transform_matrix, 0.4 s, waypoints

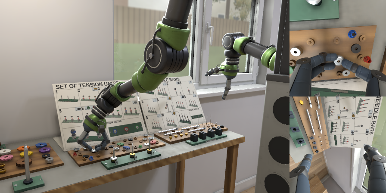R 457 -266 256, 69 -8 -72, 72 4 69, 126, tips 0 -75 146, 12 74 147, -12 74 147. L 497 353 17, 1 5 -100, 11 99 5, 10, tips 0 17 128, 12 -9 131, -12 -12 130. Base. Camera -420 669 423, 84 -50 -19, -51 -86 2
right matrix: 0.031 0.723 0.690 0.457 0.996 0.036 -0.083 -0.266 -0.085 0.689 -0.719 0.256; gripper: 0.126; thumb: 0.000 -0.075 0.146; index: 0.012 0.074 0.147; middle: -0.012 0.074 0.147
left matrix: -0.994 0.113 0.006 0.497 0.114 0.992 0.045 0.353 0.000 0.046 -0.999 0.017; gripper: 0.010; thumb: 0.000 0.017 0.128; index: 0.012 -0.009 0.131; middle: -0.012 -0.012 0.130
base: 0.000 0.000 0.000

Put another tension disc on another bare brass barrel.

right matrix: 0.031 0.723 0.690 0.457 0.996 0.036 -0.083 -0.266 -0.085 0.690 -0.719 0.256
left matrix: -0.994 0.105 0.006 0.498 0.105 0.993 0.046 0.353 -0.001 0.046 -0.999 0.021; gripper: 0.007; thumb: 0.000 0.016 0.128; index: 0.012 -0.007 0.129
